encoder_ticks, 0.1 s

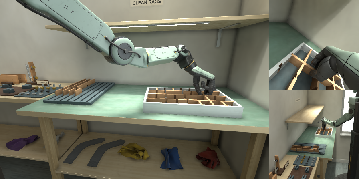R joints -12 47 46 -31 -63 50, 866 74 53, 8 -5 -100, 85 -52 10, 4, tips 19 43 149, 31 66 150, 8 67 150, -13 46 70. Torso joints 620. Base. Camera 255 -464 295, 35 89 -28, 93 -37 -2
1917,2585,2573,1693,1328,2614,4,19,43,149,31,66,150,8,67,150,-13,46,70,620,0,0,2048

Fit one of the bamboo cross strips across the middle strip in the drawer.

1916,2585,2575,1693,1326,2613,6,19,43,149,31,67,150,7,68,150,-13,45,70,620,0,0,2048
